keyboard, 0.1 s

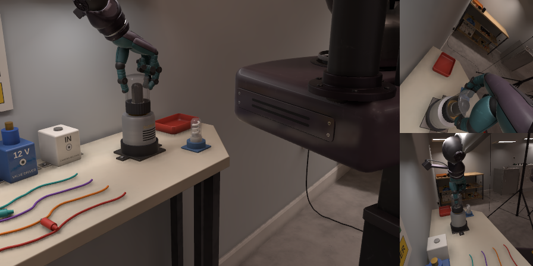R -147 217 1018, 0 100 -1, 75 0 66, 48, tips 15 14 124, 25 76 125, 6 77 125, -10 40 61, -21 40 55. Camera 386, 0 31 95, 100 0 0

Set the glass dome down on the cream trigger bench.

> q12 x15
